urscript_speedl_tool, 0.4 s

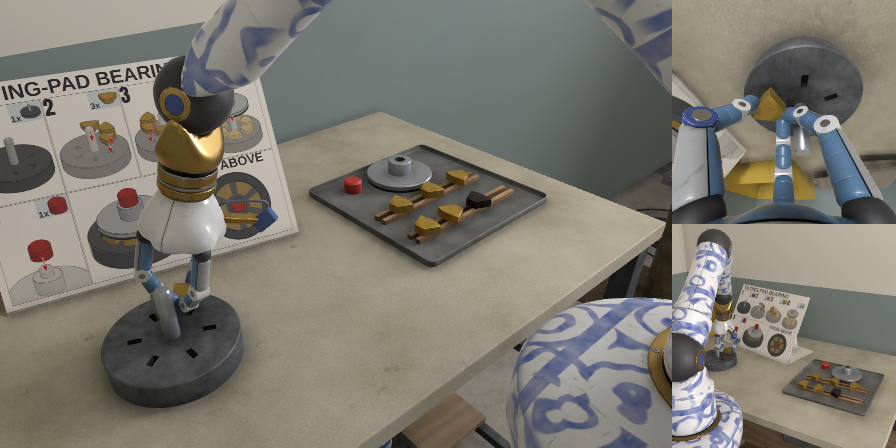R -199 412 506, -24 97 -1, -24 -7 -97, 18, tips 0 -39 146, 6 2 146, -4 2 144. Base. Camera 479, -1 53 85, 100 3 0

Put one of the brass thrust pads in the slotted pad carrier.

speedl(in_tool([0.001, 0.000, 0.005, 0.00, 0.00, 0.00]), a=5)
rq_move(223)
set_thumb([0.000, 0.000, 0.000])
set_index([0.000, 0.000, 0.000])
set_middle([0.000, 0.000, 0.000])
set_base([0.000, 0.000, 0.000])
